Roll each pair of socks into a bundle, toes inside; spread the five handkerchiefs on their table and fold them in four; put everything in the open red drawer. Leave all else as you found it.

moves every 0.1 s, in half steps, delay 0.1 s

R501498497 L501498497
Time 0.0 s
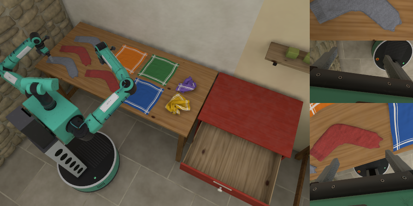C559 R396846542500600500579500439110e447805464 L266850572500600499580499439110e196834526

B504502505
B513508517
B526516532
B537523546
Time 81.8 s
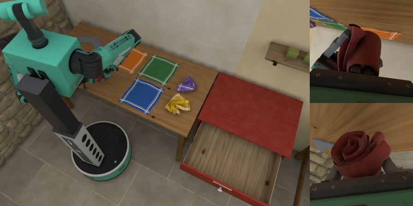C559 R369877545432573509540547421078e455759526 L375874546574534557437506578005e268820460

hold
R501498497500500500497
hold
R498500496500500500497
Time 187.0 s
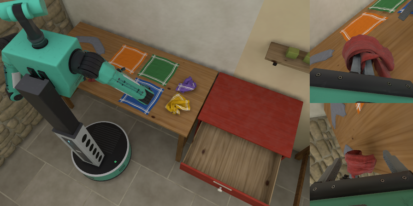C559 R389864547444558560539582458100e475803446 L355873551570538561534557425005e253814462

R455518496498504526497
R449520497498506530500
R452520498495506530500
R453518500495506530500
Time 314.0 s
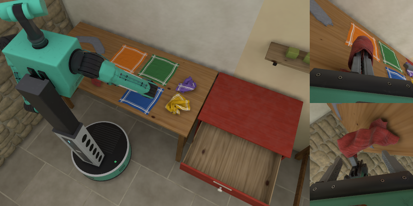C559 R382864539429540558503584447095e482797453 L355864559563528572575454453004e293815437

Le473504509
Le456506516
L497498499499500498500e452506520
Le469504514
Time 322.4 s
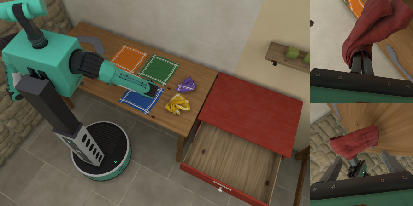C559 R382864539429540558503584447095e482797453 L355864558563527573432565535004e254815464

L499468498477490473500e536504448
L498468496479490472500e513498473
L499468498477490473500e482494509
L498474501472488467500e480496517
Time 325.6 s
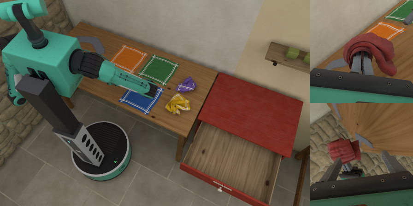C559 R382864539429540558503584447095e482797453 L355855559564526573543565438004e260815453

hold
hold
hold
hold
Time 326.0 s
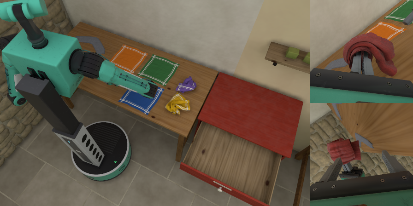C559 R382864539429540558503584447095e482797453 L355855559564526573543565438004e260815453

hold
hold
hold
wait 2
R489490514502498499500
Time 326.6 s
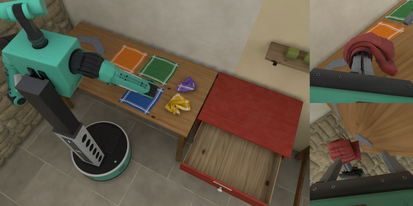C559 R382864539429540558503584447095e482797453 L355855559564526573543565438004e260815453

R479480529506496499503
R475478535506494499500
R477480534506494499500
R477476534506494499500
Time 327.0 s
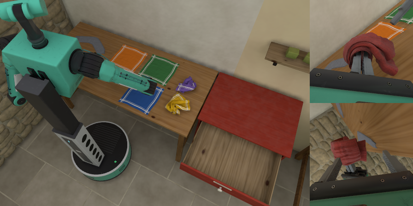C559 R378860545427538557505586450098e481797458 L355855559564526573543565438004e260815453

R476476532506494499500
R475476535509494500500
R476478532509494500500
R476478532506494499503
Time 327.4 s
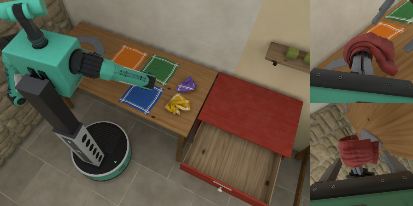C559 R373855553425535556508589455098e479796468 L355855559564526573543565438004e260815453

R478480532506494499500
R485486519
hold
hold
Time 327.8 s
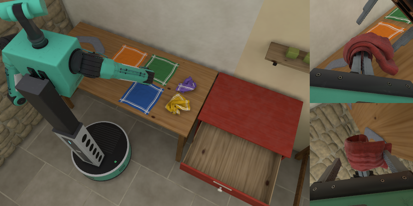C559 R369852559423533555509591459101e477794476 L355855559564526573543565438004e260815453

L500498496
hold
hold
hold
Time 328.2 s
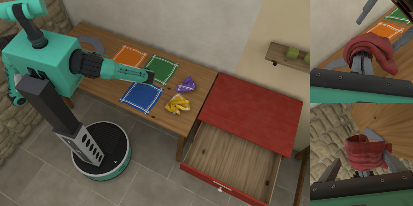C559 R369852558423533555509591459101e477794476 L355855558564526573543565438004e260815453

hold
hold
hold
hold
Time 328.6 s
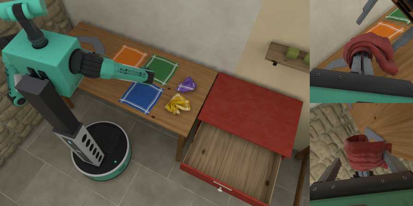C559 R369852558423533555509591459101e477794476 L355855559564526573543565438004e260815453

hold
hold
hold
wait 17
R502494499500500500489
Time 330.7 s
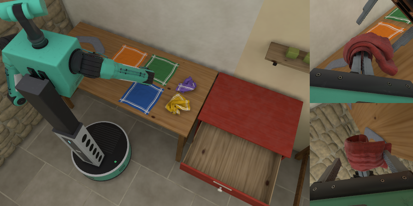C559 R369852558423533555509591459101e477794476 L355855559564526573543565438004e260815453

R503490501500500500479
R503490501
R501494502
R498496505
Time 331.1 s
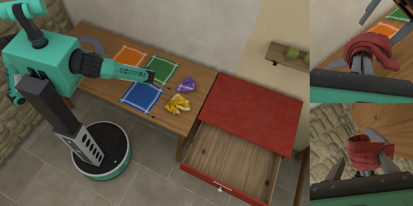C559 R370851559423533555509590458080e478793476 L355855559564526573543565438004e260815453

R495500507
R487502509
R480504513
R473508518
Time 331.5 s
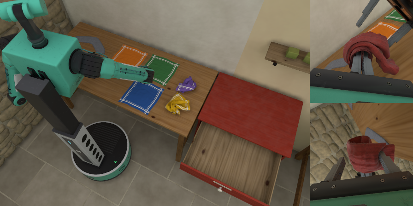C559 R368851561423533555509591459080e477793478 L355855559564526573543565438004e260815453

R468510521
R461514525
R457516526
R454520528
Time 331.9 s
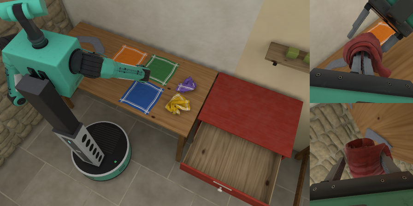C559 R361854566423533555509591459080e470796483 L355855559564526573543565438004e260815453

R454520528
R471512517
hold
R501498497
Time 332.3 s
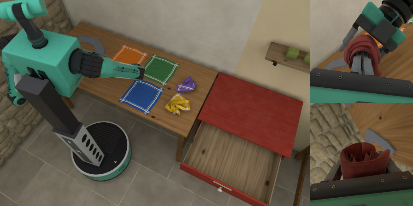C559 R353858572423533555509590458080e461800489 L355855559564526573543565438004e260815453

hold
hold
hold
hold
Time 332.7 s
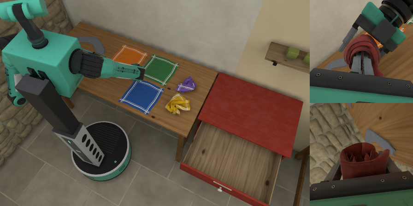C559 R353858571423533555509590458080e461800488 L355855559564526573543565438004e260815453

hold
hold
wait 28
R499498498500500500496
hold
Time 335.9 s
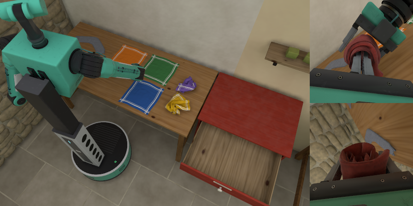C559 R353858571423533555509590458080e461800488 L355855559564526573543565438004e260815453

R499498498500500500496
hold
R501498497500500500496
hold
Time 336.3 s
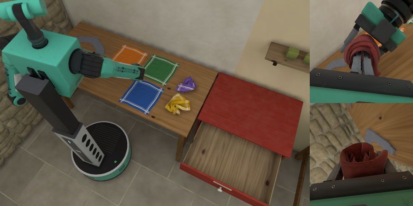C559 R353858571423533555509590458072e461800489 L355855559564526573543565438004e260815453

R499500498502500499497
hold
R499498498500500500500
R501498497500500500496
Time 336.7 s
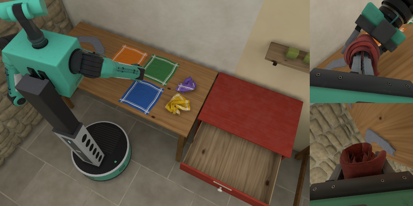C559 R353858571423533555510591459065e461800488 L355855559564526573543565438004e260815453

hold
R501498497500500500496
hold
R499498498500500500496
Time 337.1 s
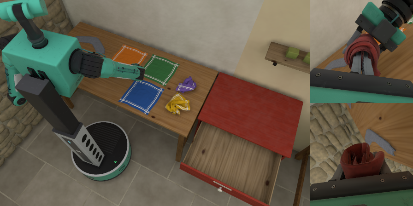C559 R353858571423533555510591459057e461800488 L355855559564526573543565438004e260815453

hold
R499498498500500500496
hold
R499498498500500500496
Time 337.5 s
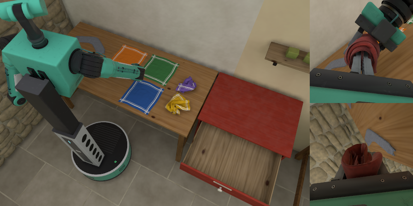C559 R353858571423533555510590459049e461800488 L355855559564526573543565438004e260815453

hold
R501498497500500500496
hold
R499498498500500500497
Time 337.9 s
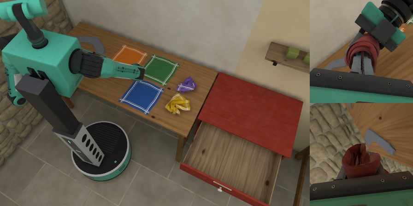C559 R353858571423533555510590458041e461800489 L355855559564526573543565438004e260815453

hold
R499500498500500500496
hold
R501498497500500500496
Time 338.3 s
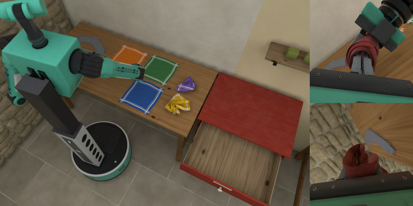C559 R353858571423533555509590458035e461800489 L355855559564526573543565438004e260815453

hold
R501498497502500499496
hold
R498500496500500500497
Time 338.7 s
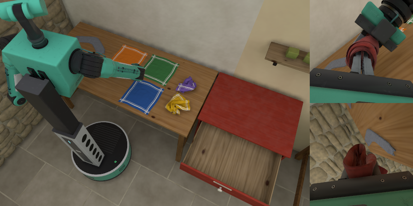C559 R353858571423533555510591459028e461800488 L355855559564526572543565438004e260815453

hold
R499498498
R501498497500500500496
hold
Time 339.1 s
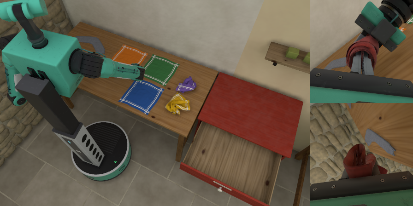C559 R353858571423533555510590458027e461800488 L355855559564527572543565438004e260815453

R499498498500500500496
R499498498
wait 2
R501500497500500500496
hold
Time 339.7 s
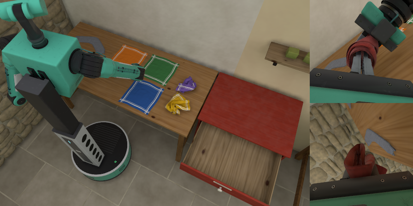C559 R353858571423533555510590458023e461800489 L355855559564526572543565438004e260815453

R499498498502500499506
R499498498
R499498498500500500500
hold
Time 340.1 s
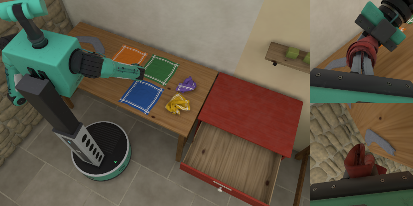C559 R353858571423533555510591459022e461800488 L355855559564526572543565438004e260815453

L499498498500500500510
L499498498500500500504
L499498498500500500503
R500500496500500500506
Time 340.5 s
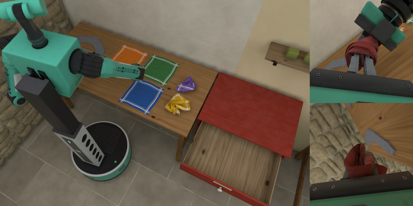C559 R353858571423533555510590458022e461800489 L355855559564527572543566438011e259815453

hold
R501498497
hold
L498498496509504509500
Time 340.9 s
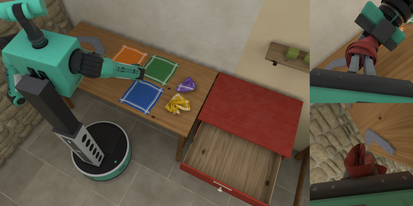C559 R353858571423534555510590458021e461800488 L355855558564527572543565438011e259815453

L497498495520506521500
L496496493524508526500
L495496491523510527497
L494498492523510527500
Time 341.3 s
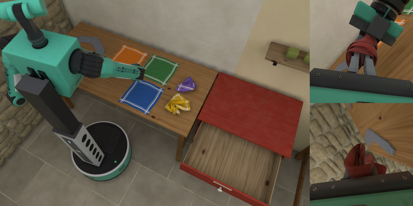C559 R353858571423533555510590458020e461800488 L354855558563526573531577444011e259814452

R499498498500500500506 L494498492524508526503
L494498492524508526500
L495498491523508527500
L497498495515506517500
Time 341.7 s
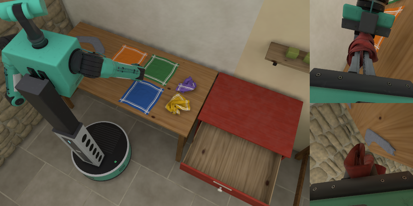C559 R353858571423533555509590458019e461800488 L353855556563527573508591459008e258814451

L498498496
hold
hold
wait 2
L497498495506502508500
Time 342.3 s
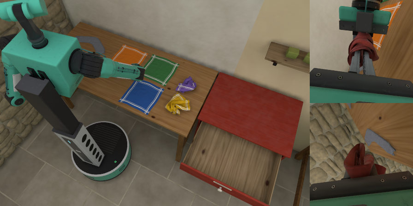C559 R353858571423533555509590458019e461800488 L353854556564526572503593464008e257813451

L495498491514506518500
L495496489516506519500
L494496492518506518500
L494496492517506520500
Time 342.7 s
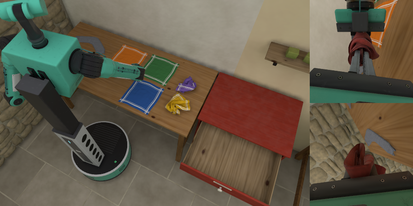C559 R353858571423533555509590458019e461800488 L352854555563527573493595471008e256812450

L494498492517506520500
L494498492516508519500
L495498491515506517500
L496496493510504511500
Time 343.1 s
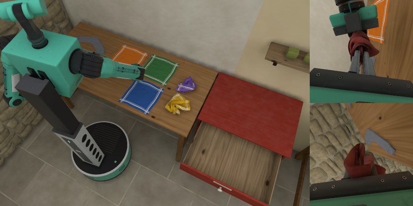C559 R353858571423533555510590458019e461800488 L351854554563527573479596483008e255812449

hold
hold
hold
hold
L497498495500500500506
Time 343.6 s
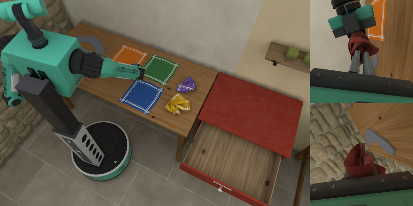C559 R353858571423533555510590458019e461800488 L350854553564527572472595489008e255811449

L494496492500500500505
L492496488
L489494488
L487494484
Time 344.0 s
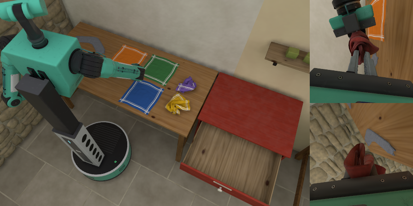C559 R353858571423533555510590458019e461800488 L349853552564527572472595489013e254810447

L486494482
L486490480
L483490480
L479490477
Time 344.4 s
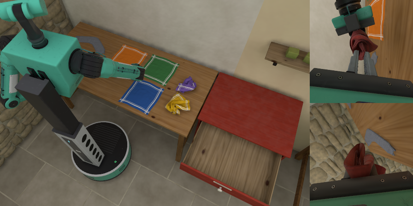C559 R353858571423533555510590458019e461800488 L346852548564527572472595489013e253808443

L480488474
L479486472
L477488473
L486492480
